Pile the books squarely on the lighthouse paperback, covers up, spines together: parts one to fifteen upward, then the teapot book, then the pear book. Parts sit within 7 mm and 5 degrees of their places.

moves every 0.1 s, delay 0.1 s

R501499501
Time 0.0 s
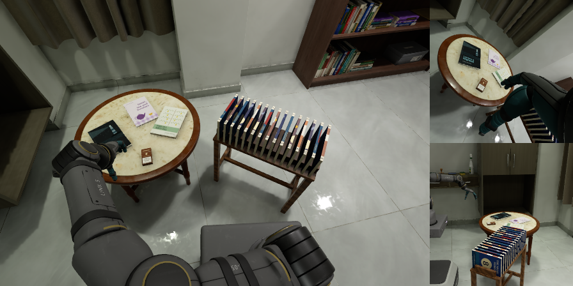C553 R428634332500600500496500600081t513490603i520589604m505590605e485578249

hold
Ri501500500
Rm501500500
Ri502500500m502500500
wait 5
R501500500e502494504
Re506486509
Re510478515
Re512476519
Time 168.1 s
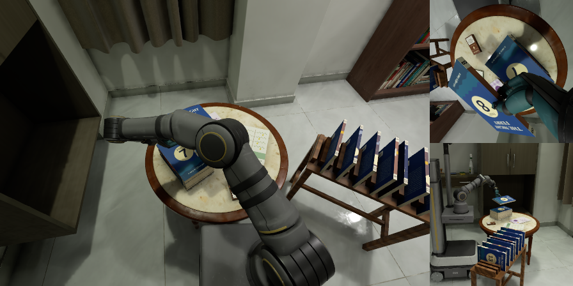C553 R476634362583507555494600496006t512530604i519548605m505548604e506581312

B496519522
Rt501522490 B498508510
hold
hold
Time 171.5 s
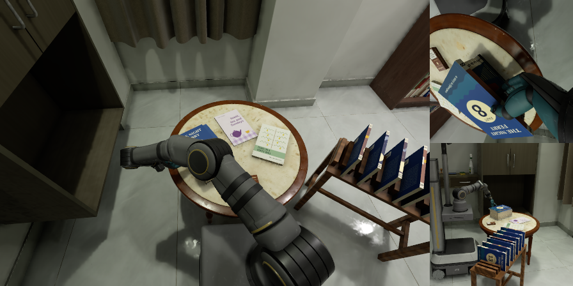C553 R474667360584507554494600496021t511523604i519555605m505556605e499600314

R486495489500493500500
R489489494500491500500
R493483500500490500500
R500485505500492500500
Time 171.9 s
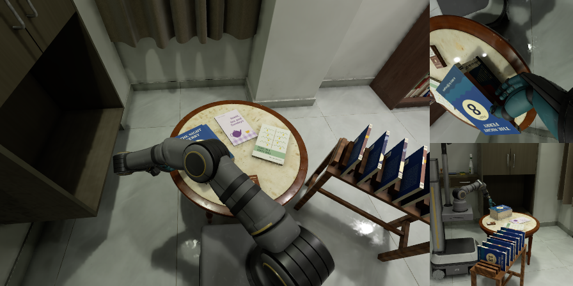C553 R469664357578507562495600496023t512521604i520556605m505556605e498597312

R505491507500495500500
R506497506
R506499505500499500500
R504500503
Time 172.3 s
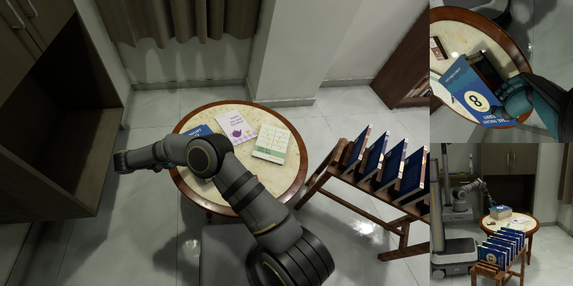C553 R470662359575507565495600496023t512521604i520556605m505556605e499594313

R504499503
R504499503
R504499503
R504500502
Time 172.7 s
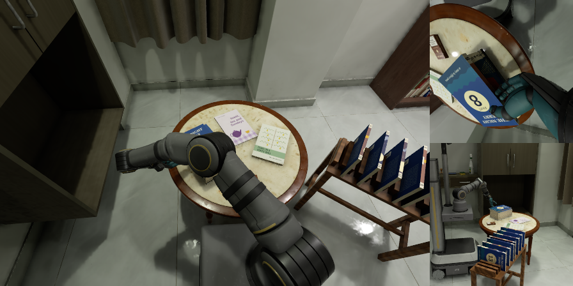C553 R472662360575507566495600496023t512521604i520556605m505556605e500593313

R504499502t500501501i501500501
R504499502
R505499502
R504500502
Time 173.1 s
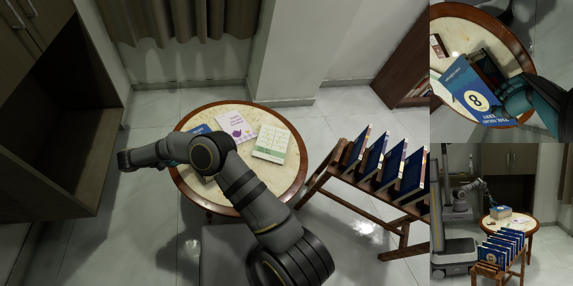C553 R473662361575507566495600496022t512522605i521557606m505556605e501592314

R504500503
R504500503i500500499
R504499503i499501499
R504499502
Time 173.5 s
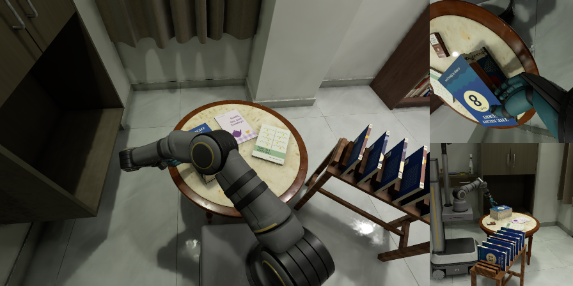C553 R474662362575507566495600496022t512522605i521556605m505556605e502592314

R504499502
hold
hold
hold
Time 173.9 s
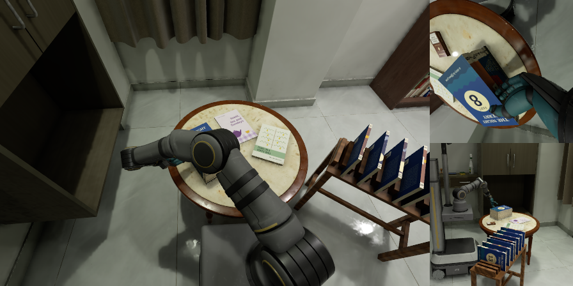C553 R475662362575507566495600496022t512522605i520557605m505556605e502592315

hold
R495496495t500502499i500501500
R490490490t501506499i500499500m500498500
R488472489t500501500
R494457493499501501500t500502500i500499500m500499500e506479496
